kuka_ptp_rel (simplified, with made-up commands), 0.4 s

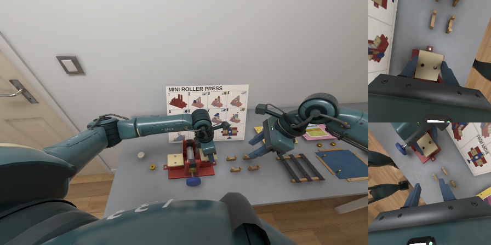R joints 75 45 -78 108 -90 77 -30, 439 -111 213, 1 35 -94, 100 0 1, 46. L joints 56 26 -74 98 -120 78 0, 453 27 98, 12 -25 -96, -92 -40 -1, 57. Torso joints 467. Base. Camera 107 27 599, 68 23 -70, 32 -95 0

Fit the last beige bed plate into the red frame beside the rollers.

L: PTP_REL {A1 -1.54, A2 1.21, A3 -0.36, A4 0.11, A5 -1.05, A6 -2.00, A7 -0.25}
L: GRIP(47.4)
